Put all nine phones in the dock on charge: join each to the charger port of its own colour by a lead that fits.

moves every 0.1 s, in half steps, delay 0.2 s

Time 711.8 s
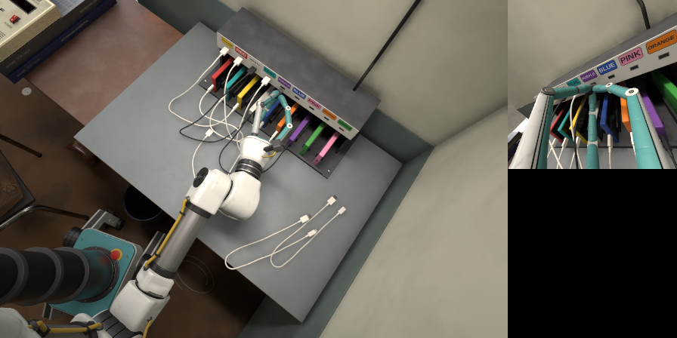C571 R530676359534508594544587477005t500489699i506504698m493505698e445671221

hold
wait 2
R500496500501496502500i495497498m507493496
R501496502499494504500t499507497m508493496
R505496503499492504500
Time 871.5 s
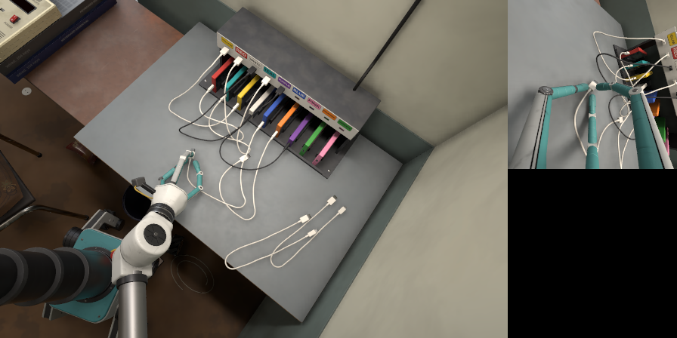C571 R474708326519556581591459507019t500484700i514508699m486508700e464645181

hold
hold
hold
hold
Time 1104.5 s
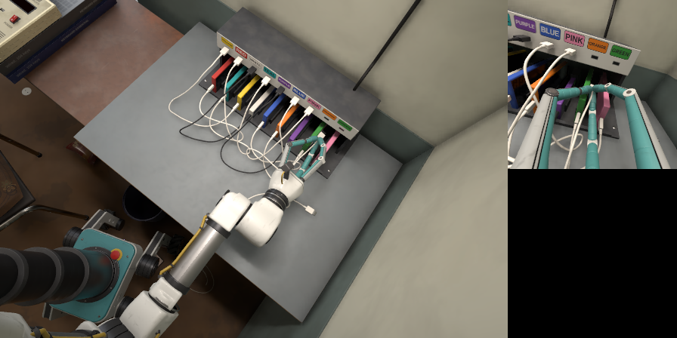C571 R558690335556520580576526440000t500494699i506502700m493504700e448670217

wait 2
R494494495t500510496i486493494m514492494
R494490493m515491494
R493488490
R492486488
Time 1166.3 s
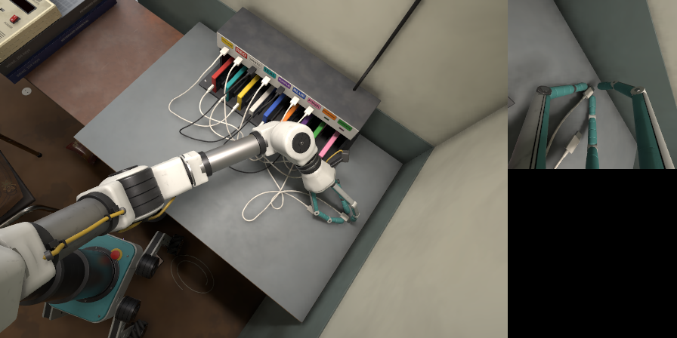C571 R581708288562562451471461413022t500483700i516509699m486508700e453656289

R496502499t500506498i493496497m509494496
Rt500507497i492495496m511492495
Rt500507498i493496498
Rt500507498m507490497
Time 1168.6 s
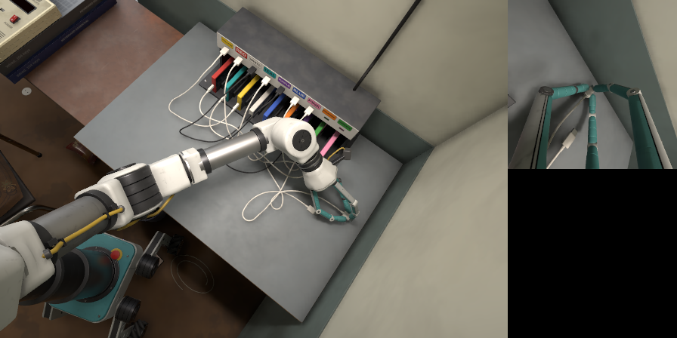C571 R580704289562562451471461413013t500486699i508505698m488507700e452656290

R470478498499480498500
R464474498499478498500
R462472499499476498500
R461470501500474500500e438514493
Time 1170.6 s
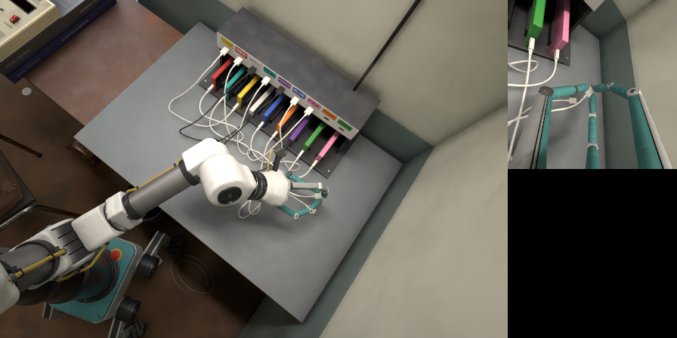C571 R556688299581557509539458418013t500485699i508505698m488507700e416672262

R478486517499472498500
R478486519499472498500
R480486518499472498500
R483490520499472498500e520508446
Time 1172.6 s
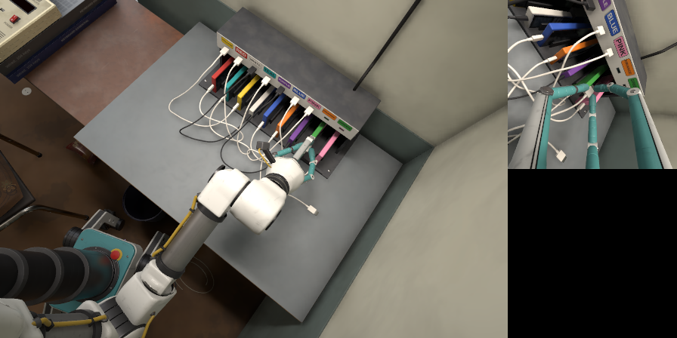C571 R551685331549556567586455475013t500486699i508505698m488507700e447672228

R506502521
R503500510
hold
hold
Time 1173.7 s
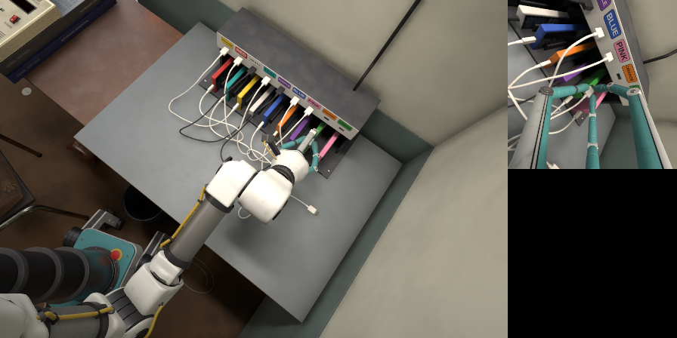C571 R553685335549556567586455475013t500486699i508505698m488507700e450672231

R505470496496502507500
R504468499496502507500
R504466501
R502466501
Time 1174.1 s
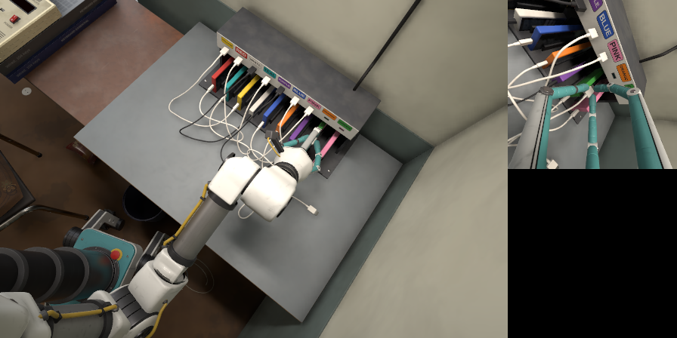C571 R554682334548559565587457475013t500486699i508505698m488507700e453671233

R502466501499502502500
R501466504
R500466508500502500500
R500470513500502500500e519494513
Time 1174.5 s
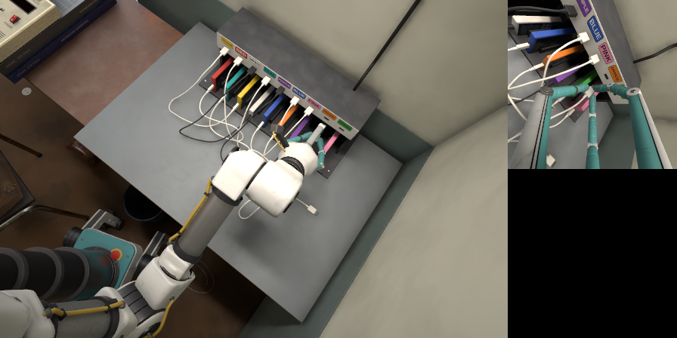C571 R555678334547560564588459475013t500486699i508505698m488507700e456670234

R500474515500504500500e517494516
R501478518
R503484518500504500500
R503490516
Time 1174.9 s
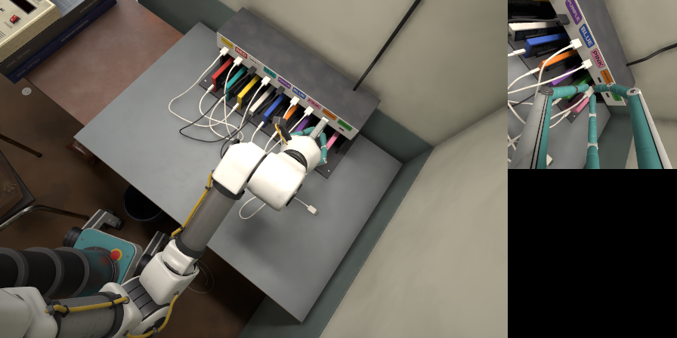C571 R556673336548561563587459474013t500486699i508505698m488507700e459669237

R500494513
R498494507
hold
hold
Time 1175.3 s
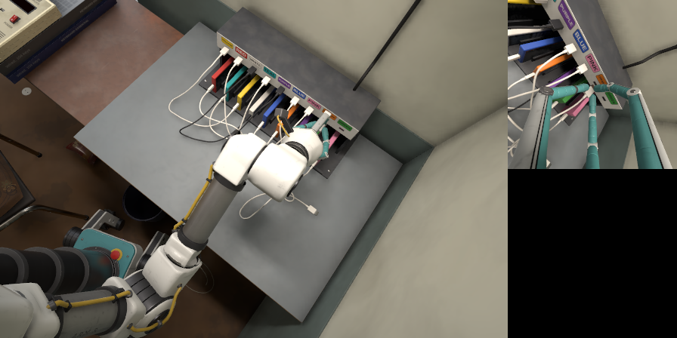C571 R557672339548561563587459472013t500486699i508505698m488507700e460669240

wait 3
R498498499501498498500
R499500498505498494500
R500502500507496494500
R500500500508496493500
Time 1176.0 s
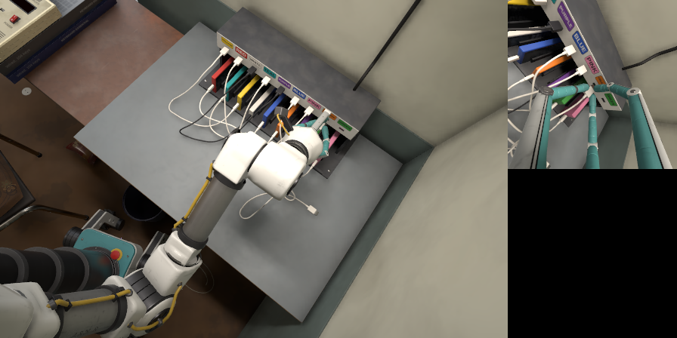C571 R557672339549560563587458473013t500486699i508505698m488507700e459669239

R500500500508494493500
R500500500508494491500
R500502500508496493500
R500500500507496494500
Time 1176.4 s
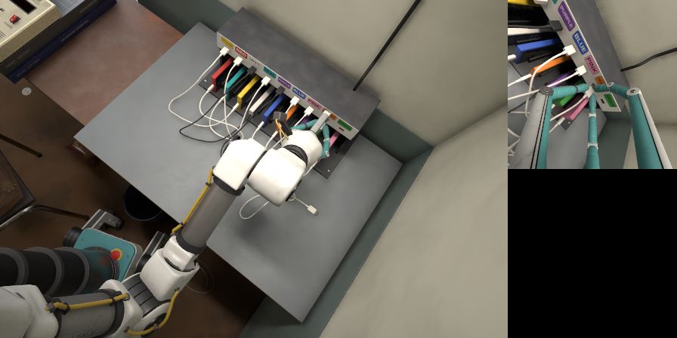C571 R557672340549555567586456473013t500486699i508505698m488507700e458670237

hold
hold
hold
hold
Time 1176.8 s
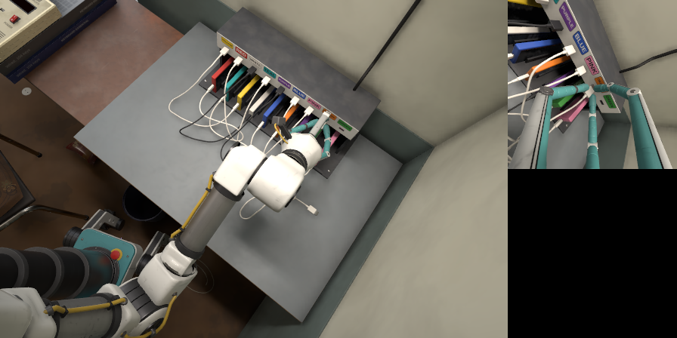C571 R557672340549552570585455474013t500486699i508505698m488507700e457670236

hold
R498498499
R500500500
hold
R501500502
hold
R501498502
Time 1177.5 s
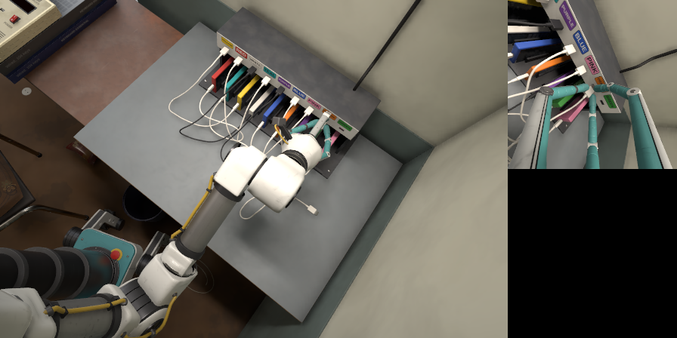C571 R558673340549552570585455474013t500486699i508505698m488507700e457670235

R500498500
R500498500
R500498500
hold
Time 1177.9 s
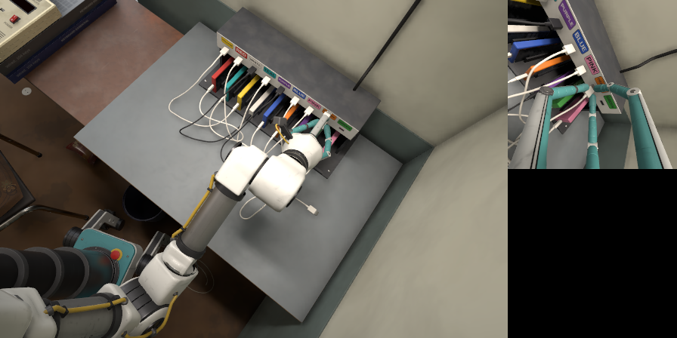C571 R558673341549552570585455474013t500486699i508505698m488507700e457670236

hold
hold
hold
R498496499
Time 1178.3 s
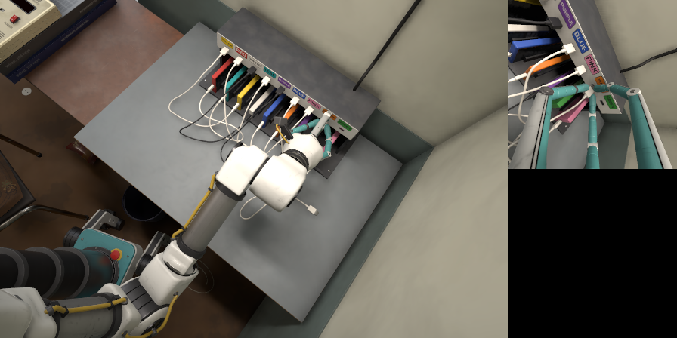C571 R558673341549552570585455474013t500485699i508505698m488507700e457670236

hold
hold
R496496499
hold
hold
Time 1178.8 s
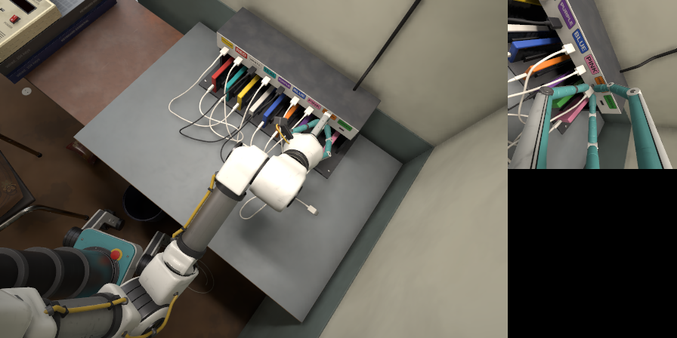C571 R558673341549552570585455474013t500485699i508505698m488507700e457670236

R498496499
hold
hold
hold
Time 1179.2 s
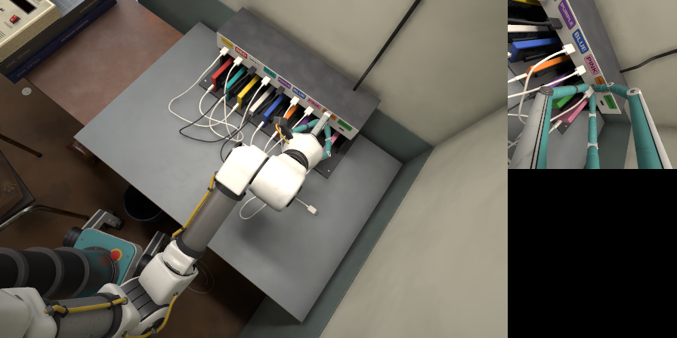C571 R558673341549552570585455474013t500485699i508505698m488507700e457670236

R498496501
hold
R499496502
hold
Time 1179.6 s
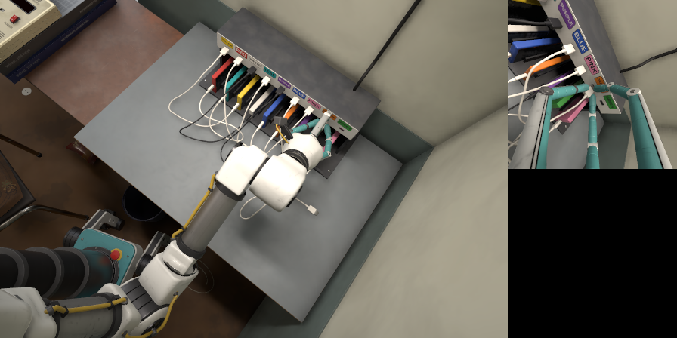C571 R558673341549552570585455474013t500485699i508505698m488507700e457670236

hold
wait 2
Ri499499499m506493497
Rt500505499i498499499m507492497
Rt500506498i497498498m508492496
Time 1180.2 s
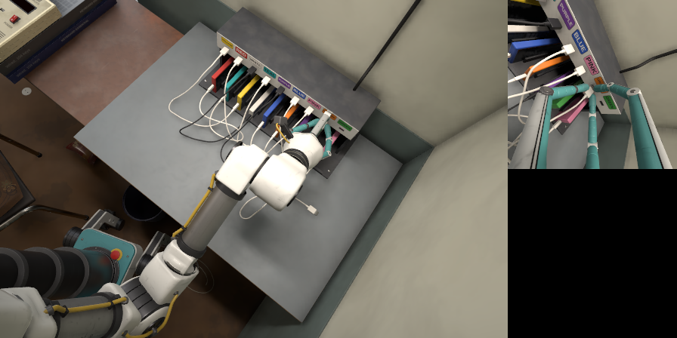C571 R558673341549552570585455474012t500485699i508505698m488507699e457670236

Rt500507498i497498499m509492496
Rt500508497i497498499
Rt500505499i501501501m505493498
Rt500506498i501500500m507492497
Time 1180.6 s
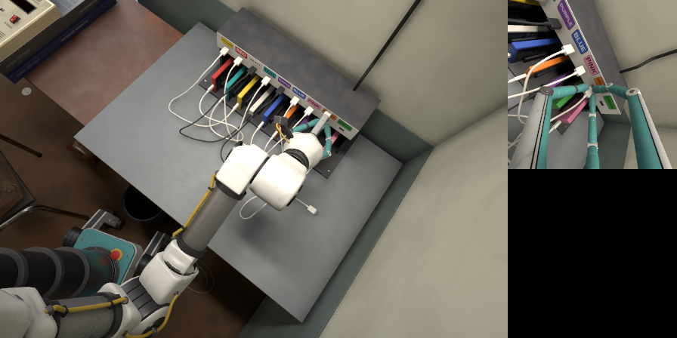C571 R558673341549552570585455474009t500485699i505503696m489507699e457670236

R498496499t500504499i504502501m504494498
R497496497m503495499
R494496495
R494496495i501501501
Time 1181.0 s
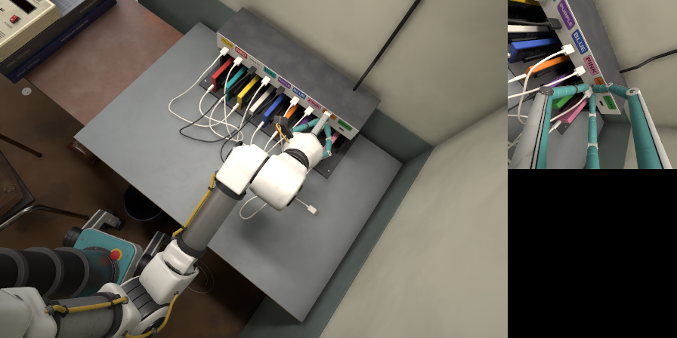C571 R558673341549552570585455474012t500485699i507504697m488507699e457670236

R494496495
R494496495
R495496497
hold
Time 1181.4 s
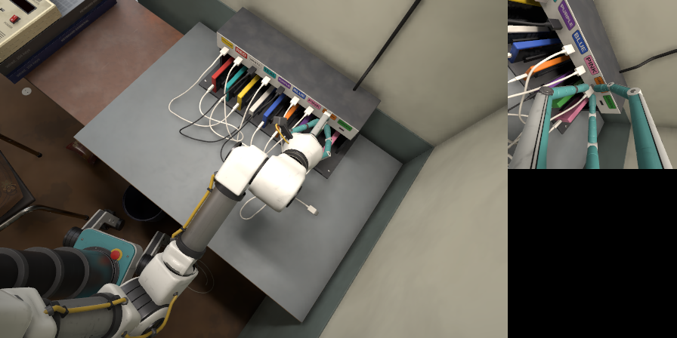C571 R558673340549552570585455474013t500485699i509505698m488507700e457670236

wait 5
R498498501
hold
hold
hold
hold
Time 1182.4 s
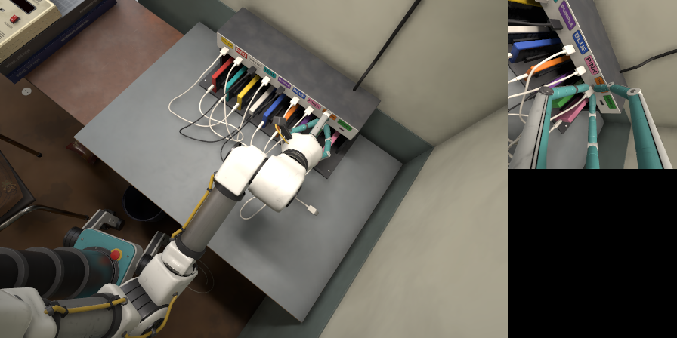C571 R558673340549552570585455474013t500485699i509505698m488507700e457670236

hold
Rt500503499m505494498
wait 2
R499498498
R500498500
hold
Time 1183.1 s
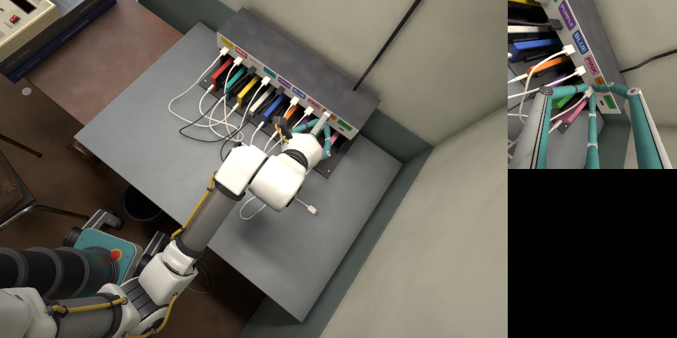C571 R558673341549552570585455474013t500485699i509505698m488507700e457670236

R500498500
hold
hold
hold
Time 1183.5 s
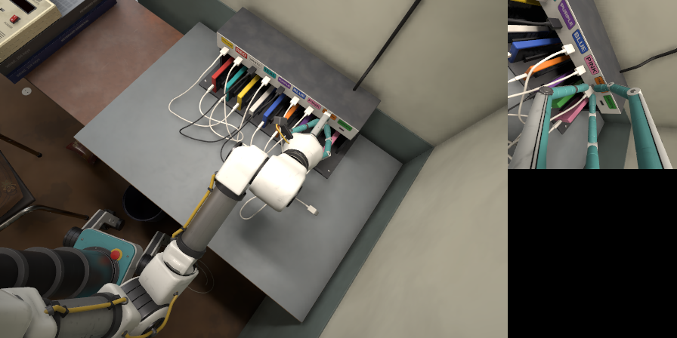C571 R558673341549552570585455474013t500485699i509505698m488507700e457670236

hold
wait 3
R499496498
hold
hold
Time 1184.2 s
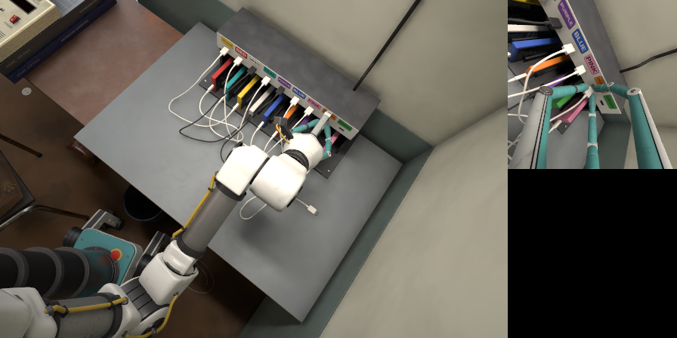C571 R558673341549552570585455474013t500485699i509505698m488507700e457670236

hold
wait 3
R498496501498504501500
R496494501498510501500
R495494504497512503500
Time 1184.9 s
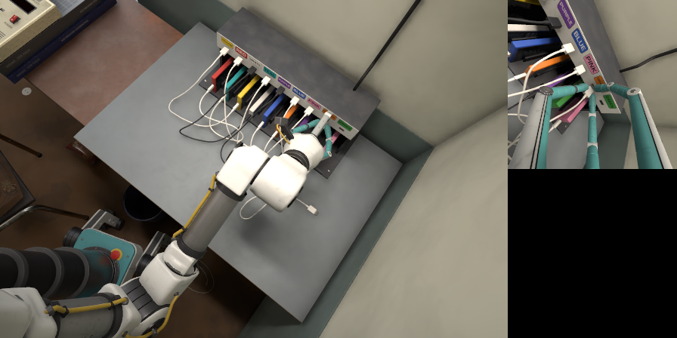C571 R559673340549552570585455474013t500485699i509505698m488507700e457670236

R493494506497514503500
R493494506497514503500
R493496506497514503500
R495496506497514503500
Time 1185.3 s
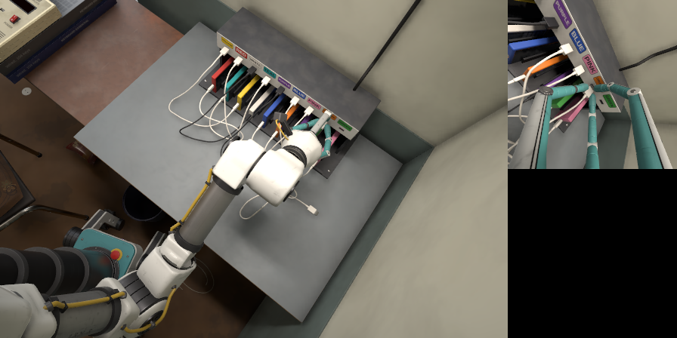C571 R558673341553554566584456469013t500485699i509505698m488507699e455671241

R495496506497514503500t500505499i499499500
Rt500506498i498499499m506494497
Rt500507498i497498499m507493497
Rt500508498i497498499m508492497
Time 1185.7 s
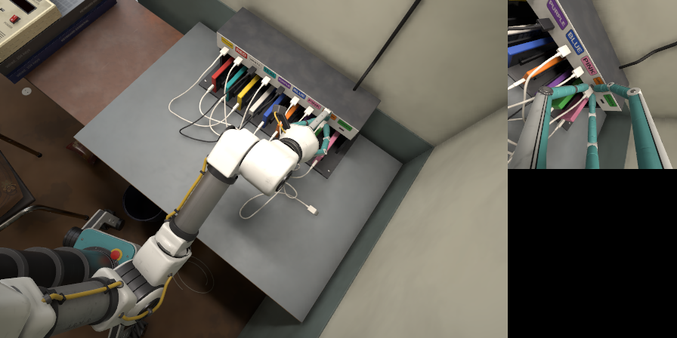C571 R558673341556556560582457464012t500485699i508505698m488506699e453671246

R498498501500502500500i497498499m509492496
hold
Rm509491496
hold
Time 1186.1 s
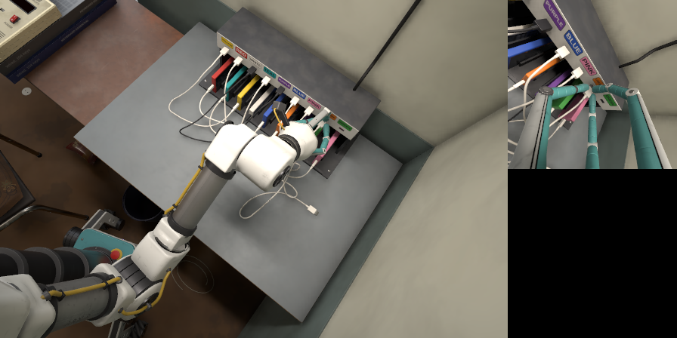C571 R558673341557557559582457462009t500486699i505502696m489507699e452671247

hold
hold
R498498499
hold
R496498499
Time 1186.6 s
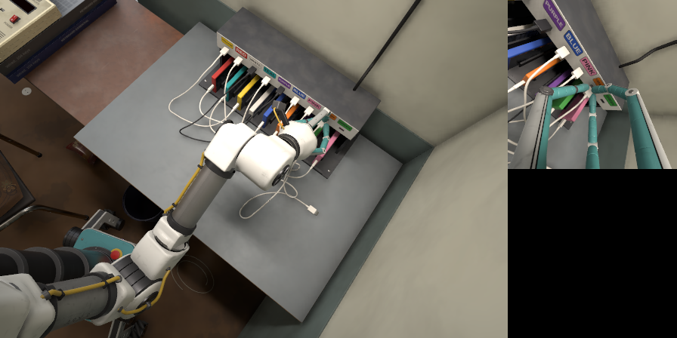C571 R558673341557557559582457462008t500485699i504502696m489507699e452671247

Rt500506498i501501500m506491497
Rt500504499i504503502m503494499
Ri505503502m502495499
hold
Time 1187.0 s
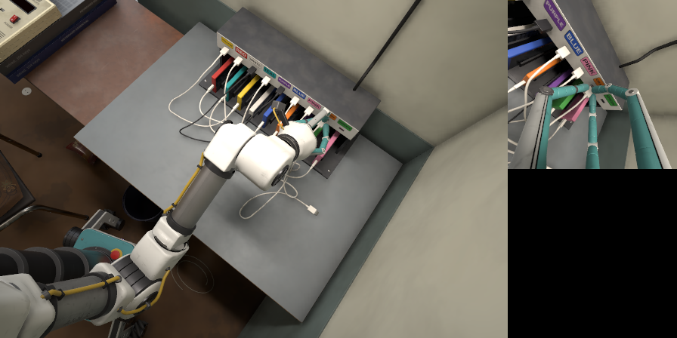C571 R558673341557557559582457462009t500485699i505503696m489507699e452671247

Rm504495498
hold
hold
hold
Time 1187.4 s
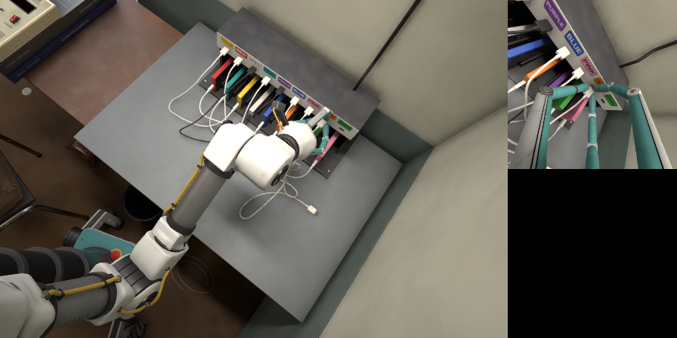C571 R558673341557557559582457462013t500485699i509505698m487507700e452671247

R496496501
hold
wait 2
R496498501
hold
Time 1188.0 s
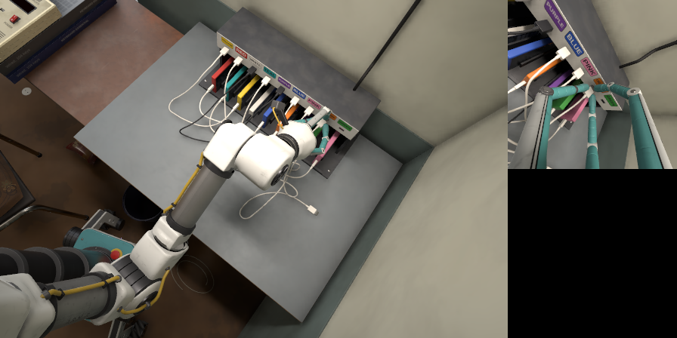C571 R558673342557557559582457462013t500486699i509505698m487507700e452671247

hold
R496496499
hold
hold
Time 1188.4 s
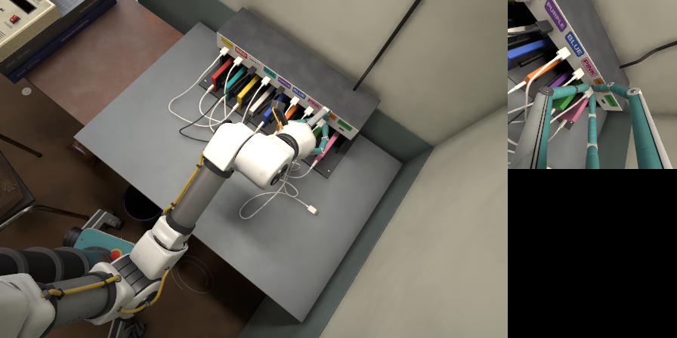C571 R558673342558557559582457462013t500486699i509505698m487507700e452671247

hold
R498498501499500496500t500503499m506495498
R496498501496500495500
R496498501496498493500
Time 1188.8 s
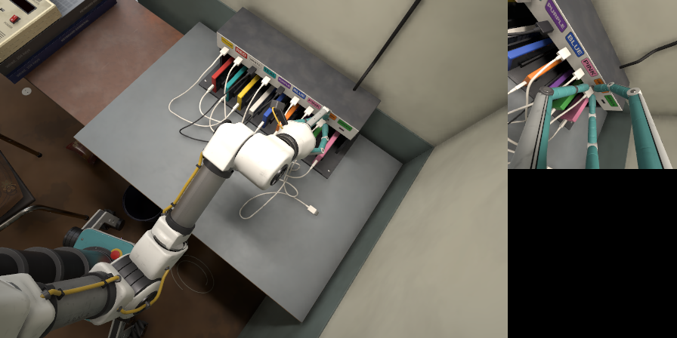C571 R557673342558557559582457462013t500486699i509505698m487507700e452671247

R497496503496498493500
R499496502496496493500
R499496502496496495500
R500498500497496497500i499499499m507495497
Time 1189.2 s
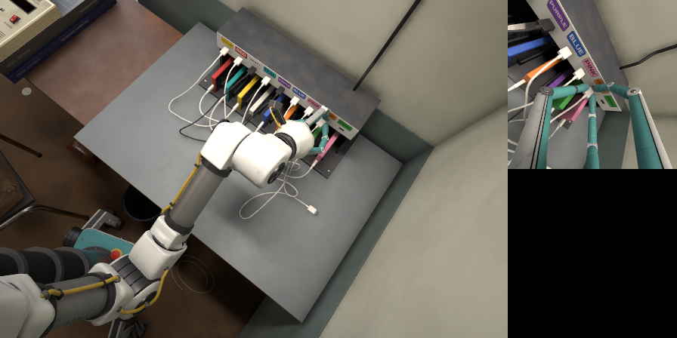C571 R557673342559556558580453464013t500486699i509505698m487507700e452671247

R500498500497496497500t500504499i498499499m509494497
R500498500499496498500t500505499i497498499
Rt500507498i497498499m509493497
Ri496498498m510492496
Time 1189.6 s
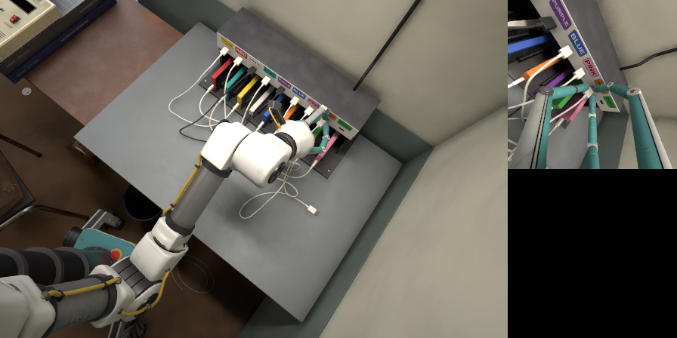C571 R558673342559556558580450467011t500485699i507504697m488507699e453671246

hold
hold
hold
R498498499
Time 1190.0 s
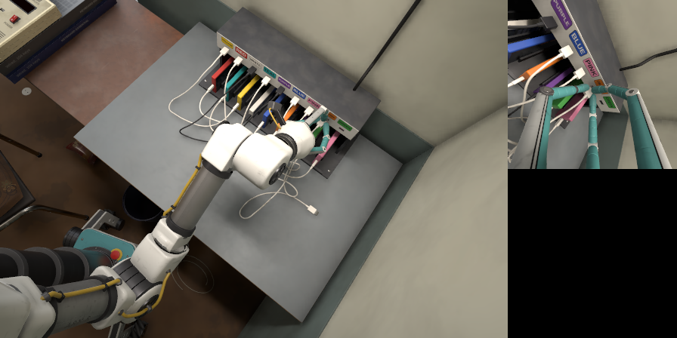C571 R558673342559556559580450467008t500486699i504502695m489508699e453671245

R497498497500498500500
R497496497501496502500
R499496496501492502500
R499496496502492501500t500505499i503502502m505492498
